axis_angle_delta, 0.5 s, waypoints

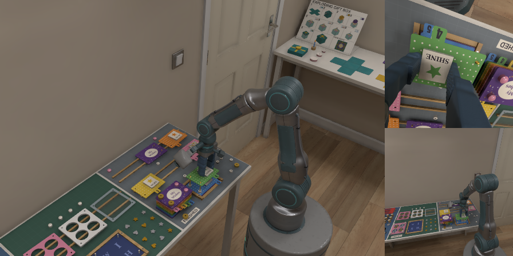R 413 -68 880, 3 7 -100, 35 93 8, 49. Base. Camera 90 1227 2148, 22 -76 -61, -95 -31 4

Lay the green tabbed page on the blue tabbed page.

position: 0.0 0.0 -0.3; gripper: 4.6
base: 0.0 0.0 0.0
